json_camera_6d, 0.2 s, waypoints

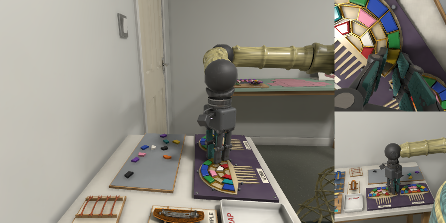R 151 126 602, 4 96 29, -43 -25 87, 21. Camera 338, -4 -96 -29
{"arm": {"position": [0.151, 0.126, 0.602], "rotation": [-0.901, 0.162, -0.401, -0.431, -0.246, 0.868], "gripper": 0.021}}

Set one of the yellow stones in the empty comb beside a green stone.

{"arm": {"position": [0.151, 0.123, 0.601], "rotation": [-0.902, 0.162, -0.401, -0.431, -0.246, 0.868], "gripper": 0.032}}
